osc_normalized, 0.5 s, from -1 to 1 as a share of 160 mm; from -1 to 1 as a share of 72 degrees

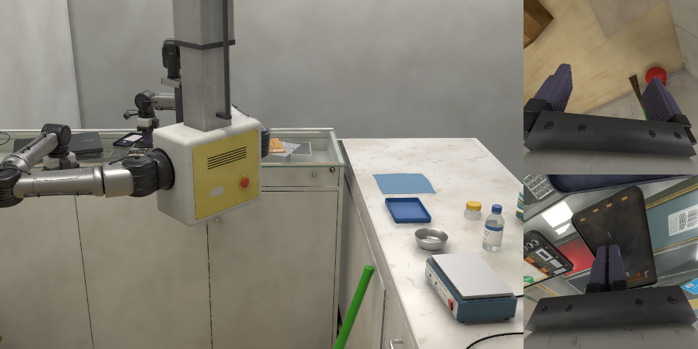R 696 -233 28, 1 1 -100, 53 -85 -1, 2. L 429 291 57, 0 0 -100, 0 -100 0, 94. Base. Camera -1476 1177 866, 67 -64 -36, -69 -72 -1

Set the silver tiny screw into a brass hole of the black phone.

[-0.002, -0.005, 0.167, 0.000, 0.000, 0.000, 0.88, 0.000, 0.000, 0.000, 0.000, 0.000, 0.000, -1.00, 0.000, 0.000, 0.000]
